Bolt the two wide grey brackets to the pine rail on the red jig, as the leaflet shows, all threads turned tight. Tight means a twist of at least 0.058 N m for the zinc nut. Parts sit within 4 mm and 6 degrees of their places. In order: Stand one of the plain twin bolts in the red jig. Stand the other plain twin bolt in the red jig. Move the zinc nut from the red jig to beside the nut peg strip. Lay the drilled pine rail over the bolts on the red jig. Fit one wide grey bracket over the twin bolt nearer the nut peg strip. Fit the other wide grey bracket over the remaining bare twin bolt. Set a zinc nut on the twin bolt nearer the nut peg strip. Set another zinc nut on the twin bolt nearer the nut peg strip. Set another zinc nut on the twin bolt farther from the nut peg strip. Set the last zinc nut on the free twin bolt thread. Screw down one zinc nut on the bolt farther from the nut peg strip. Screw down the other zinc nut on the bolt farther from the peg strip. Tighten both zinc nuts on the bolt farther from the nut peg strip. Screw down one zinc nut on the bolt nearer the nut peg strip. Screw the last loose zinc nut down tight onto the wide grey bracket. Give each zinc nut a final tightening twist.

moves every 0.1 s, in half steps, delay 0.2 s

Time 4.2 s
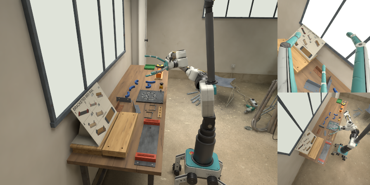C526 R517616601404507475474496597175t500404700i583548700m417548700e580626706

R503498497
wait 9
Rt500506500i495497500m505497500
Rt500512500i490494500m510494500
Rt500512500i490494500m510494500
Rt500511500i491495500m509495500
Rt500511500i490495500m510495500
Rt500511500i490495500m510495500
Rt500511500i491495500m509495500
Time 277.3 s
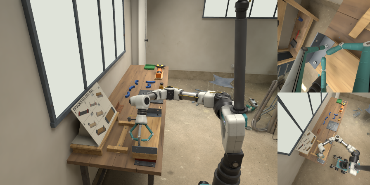C526 R499703477492583444513556582008t500501699i513507646m486508646e558662585

R488500498
R500496494
R501492491t500505499
R501486493
R504478494
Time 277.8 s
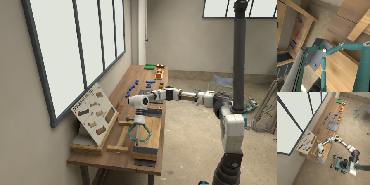C526 R496703477491583445514556582008t500501699i513507646m486508646e558661584

R520480496t500501499
R533486495t500499500
R530494499t500497501
Rt500497501
R506498498
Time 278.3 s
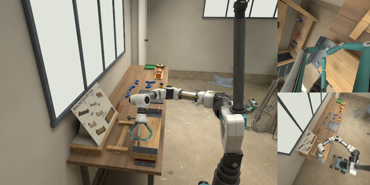C526 R499700476491583445513556582009t500503699i513507646m486508646e558660585

hold
hold
R510510503500508500500
R516518507499514498500
R508520510500514500500
R493512509
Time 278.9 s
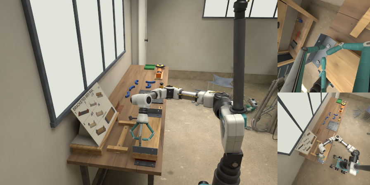C526 R501702477489583445517556581008t500500700i513507646m486508646e560661587

R480506508
R476502510
R477500507
hold
hold
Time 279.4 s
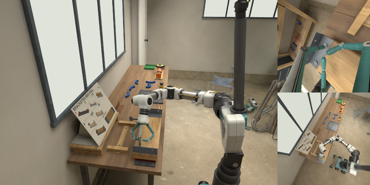C526 R500703478488583445519556581008t500499700i513507646m486508646e560662588

R481500506t500502499
hold
hold
R482500503
R482500503t500503499
R481500501
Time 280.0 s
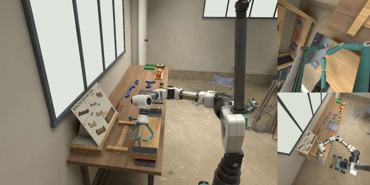C526 R500703478488583445519556581008t500499700i513507646m486508646e560662587

R479500502
R479502502t500502500
R481502501
R478502500
R478502500t500500501
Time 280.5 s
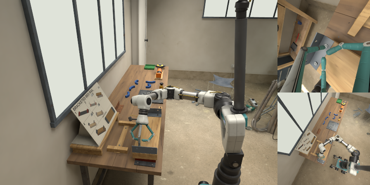C526 R499703477488583445519556580009t500502699i513507646m486508646e559662587

R478502500t500499501
R488500498500502500500
R501496493t500504498
R501494491
R501486491
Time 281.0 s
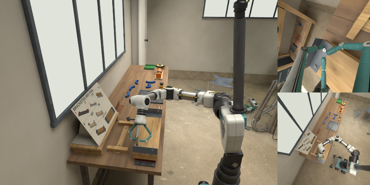C526 R496703477487583445520557580008t500499701i513507646m486508646e559661586

R504480494
R519480494
R533486495t500499500
R531492496
R518496497
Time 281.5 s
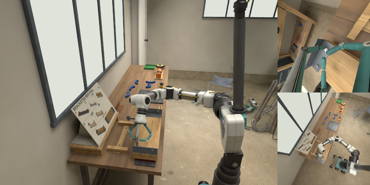C526 R497700476487583445520556580009t500501699i513507646m486508646e559660586

hold
hold
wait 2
R510508503
R514518507501498502500
R507520512
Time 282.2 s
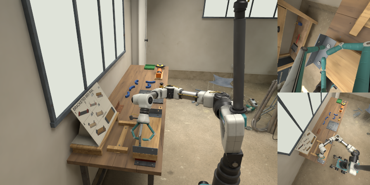C526 R500700476487583445520556580008t500500699i513507646m486508646e559660587

R492512512
R478504511
R476500510
R477500507
R477500507t500501500
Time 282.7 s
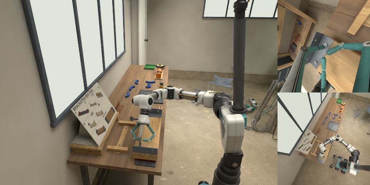C526 R500703478488583445519556580008t500500700i513507646m486508646e560662588

R479500506501504502500
hold
hold
Rt500502500
hold
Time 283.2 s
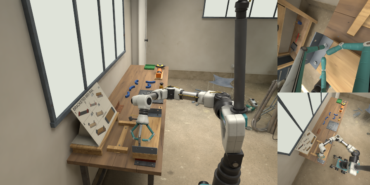C526 R500703478488583445519556580008t500499700i513507646m486508646e560662588

hold
R480500504t500503499
hold
R479500502
R479502502
R479502502t500502499
R479502502
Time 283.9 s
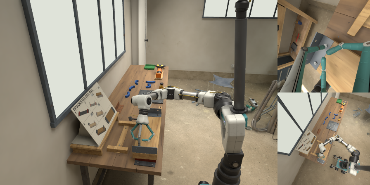C526 R500703478488583445519556580008t500501700i513507646m486508646e560662587

R478502500
R478502500t500499500
R478502500
R483500500
R498494494t500504499
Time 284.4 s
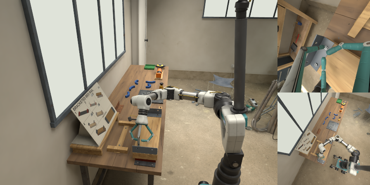C526 R496703477487582445519557580009t500497700i513507646m486508646e559662586

R501492491
R501484491t500503500
R504478494t500501500
R519480494t500499500
R534488493
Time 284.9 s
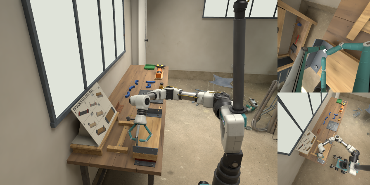C526 R496702477487583445519556580009t500502699i513507646m486508646e558661585

R532494494
hold
hold
hold
R503472497
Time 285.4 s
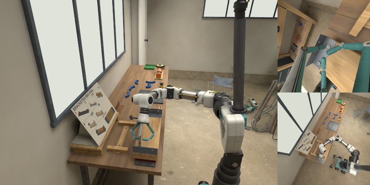C526 R500700476486583445519556580008t500500699i513507646m486508646e559660587

R507446497
R526422496500504500500
R553420494500508500500e511452517
R583438492500512500500
R600466490500514500500
R602512491500516500500
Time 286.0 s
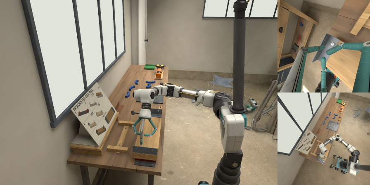C526 R505688476485582446522557580008t500500699i513507646m486508646e560652589

R589546492499514498500
R566572493499510498500
R541578494
R520570496
R509552496
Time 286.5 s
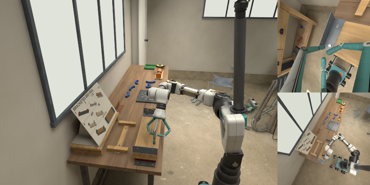C526 R524694474479582447530557577008t500500699i513507646m486508646e565654595

R504530499
hold
hold
hold
R498498501504476499500
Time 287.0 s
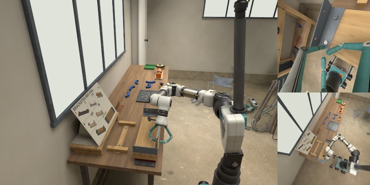C526 R525703474479582447530557577008t500500699i513507646m486508646e566658596

R493498503504450499500
R487500505502432499500
R484500504498430501500
R484502502498450501500
R478502500498474501500
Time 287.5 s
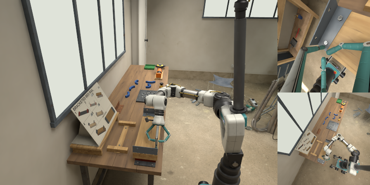C526 R525703475493583445512555583008t500500699i513507646m486508646e565661594

R480502497
R481502497
R485502495
R485500495t500501500
hold
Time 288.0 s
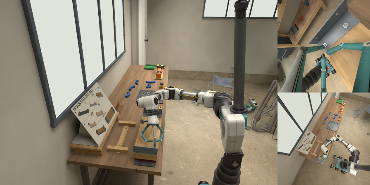C526 R523703475506583444493556582008t500500699i513507646m486508646e562664590

hold
R483502494t500500501
R482502492
R481502490
hold
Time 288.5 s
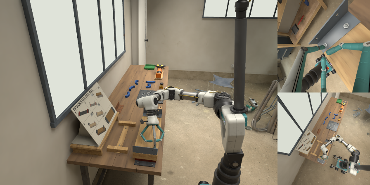C526 R522703475506583444493556582008t500501700i513507646m486508646e561664589

R482504492
R482504492
R491500495
R502500495t500505498
R501500493t500505498
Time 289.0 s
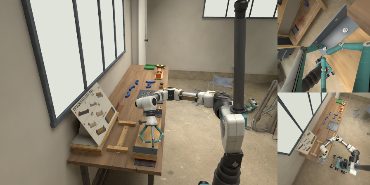C526 R520703473505582444494557582010t500496702i513507646m486508646e561664588

R501500493t500506497
R503498492
R503494492t500505498
R503486492
R504480494e498484501
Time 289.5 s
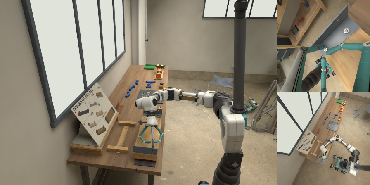C526 R520703472505583444494556582008t500500699i513507646m486508646e560664587

R516480502
R526486511t500499500
R526494511t500498501
R515496505t500497501
hold
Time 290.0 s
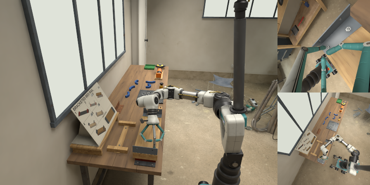C526 R523700473504583444494556582009t500502699i513507646m486508646e561661589

hold
hold
hold
R507504495503530501500
R510510494504560500500
R517512493501582502500
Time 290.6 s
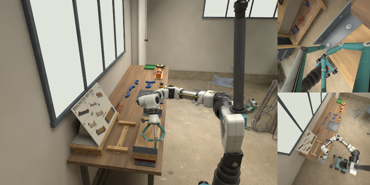C526 R524700473504583444494556583008t500500700i513507646m486508646e562661590

R515512494497582503500
R504510499496558501500
R491506506
R481504512499510498500
R480502515
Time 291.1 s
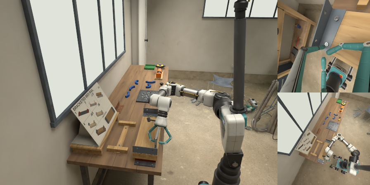C526 R523703473475582449534557575008t500500700i513507646m486508646e565655594

R481502512
Rt500502500
R481500507
Rt500503499
Rt500503499
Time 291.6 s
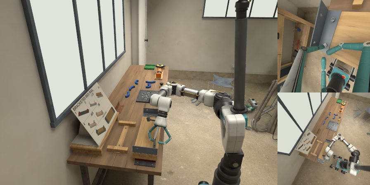C526 R523703474476582449536557574009t500498700i513507646m486508646e565656595

R482502509
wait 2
R481502507t500503499
R480502508
R479502506
R479502506t500503499
R478502504
R476502505
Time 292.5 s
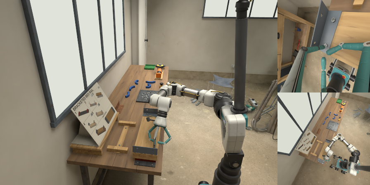C526 R522703474476582448536557574008t500500700i513507646m486508646e565656595

R476502505
R476504505
R476504505t500499501
R475504503
R474500504t500497501
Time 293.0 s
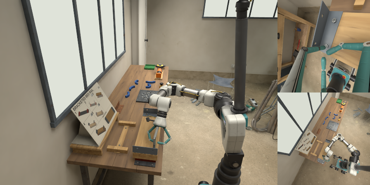C526 R522703473476582448536557574009t500503698i513507646m486508646e564656594

R477496503
R499486496
R505480491
R517482489
R530488488
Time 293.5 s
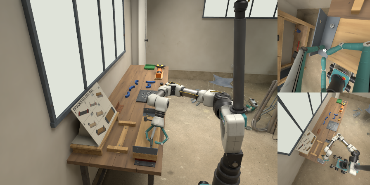C526 R518703474475582449537557574008t500500700i513507646m486508646e564656593

R529494491
R517496493
hold
hold
hold
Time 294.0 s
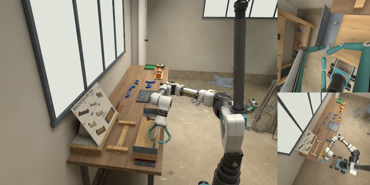C526 R522700472475582449536557574008t500500699i513507646m486508646e563654593

hold
R499466498
R494434500500498500500
R470410510501486502500
R444418522502474499500
R416456534502464499500e492506490
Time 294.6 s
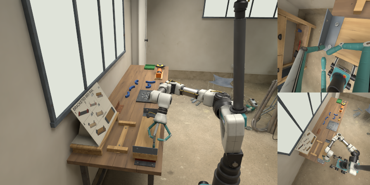C526 R521694472475582449536557574008t500500699i513507646m486508646e563652592

R407504537500460500500
R423552529498466501500
R447582519498478501500
R475582508499488503500
R491566504
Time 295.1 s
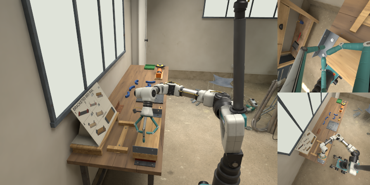C526 R505691479490583445517556581008t500500699i513507646m486508646e561654590

R500538500
hold
hold
hold
hold
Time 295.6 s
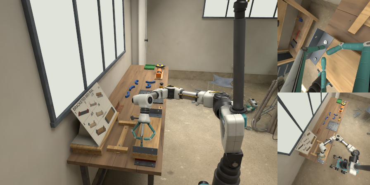C526 R503702480490582444513557581008t500500699i513507646m486508646e562662590

R499500487502512499500
R496502480502524499500
R490502485502522499500
R483502496
R477502507500504500500
R476502510
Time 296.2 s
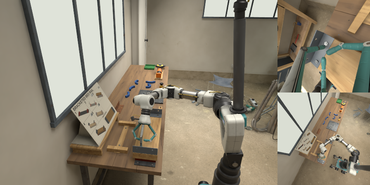C526 R502703478485583446521556580008t500500699i513507646m486508646e561660589

R478500509
Rt500501500
R479500506
hold
hold
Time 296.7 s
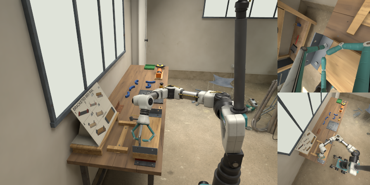C526 R500703478486583446522556580008t500499700i513507646m486508646e560661588

Rt500502500
hold
hold
hold
R481502506t500502499
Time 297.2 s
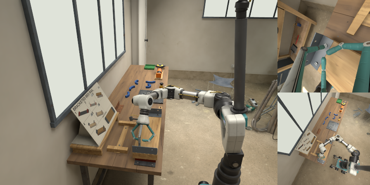C526 R500703478486583446522556580008t500499700i513507646m486508646e560661588

R480502504
R479502502
hold
hold
hold
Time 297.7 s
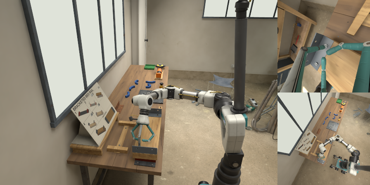C526 R499703477486583446522556580008t500501699i513507646m486508646e560661587

hold
Rt500507498
Rt500508497
R506498498t500508497
R503500497t500508497
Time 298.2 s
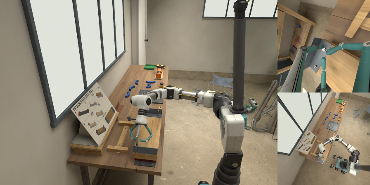C526 R496703478484583446523556579010t500496701i513507646m486508646e560661587

Rt500509497
R503500497
R503500497t500508497
Rt500508497
hold
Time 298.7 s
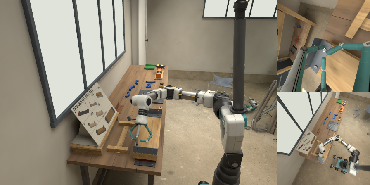C526 R496703477484583446523556579008t500499700i513507646m486508646e559661587

Rt500507497
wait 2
R504500499
R503500497
R502498495
R501494493
R501486493
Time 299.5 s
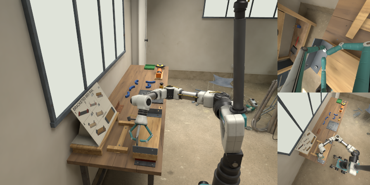C526 R496703477484583446523556579008t500501699i513507646m486508646e559660586

R504480494
R520480496t500502499
R533486495
R531494496t500496502
Rt500495502
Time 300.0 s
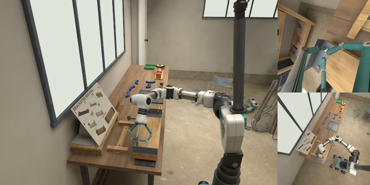C526 R497700476484583446523556580012t500506697i513507646m486508646e559659586

Rt500495502
hold
hold
R510508498500520500500
R518518501500536500500e516488524
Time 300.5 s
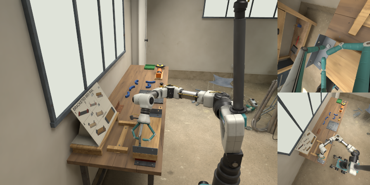C526 R500700476484583446523556580008t500500700i513507646m486508646e559659587

R513518506500534500500
R498512512
R482504514
R478502515
R479500513
